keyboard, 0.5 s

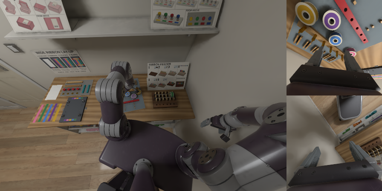R 417 605 130, 0 100 0, -93 0 36, 94. L -164 804 541, -28 93 24, -66 0 -75, 66. Base. Head 21 59. Camera 913, 0 86 51, 100 0 0

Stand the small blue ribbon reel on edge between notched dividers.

L> a2 f35 w3 i9 j11
